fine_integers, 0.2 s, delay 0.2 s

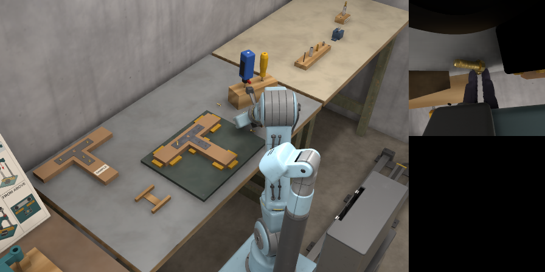R 430 -336 2, 70 -20 -69, 27 96 0, 8. Base. Camera -303 810 1107, 47 -58 -66, -77 -63 1
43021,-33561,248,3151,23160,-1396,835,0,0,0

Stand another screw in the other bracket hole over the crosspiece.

43022,-33556,544,3147,23162,-1394,0,1,2,0
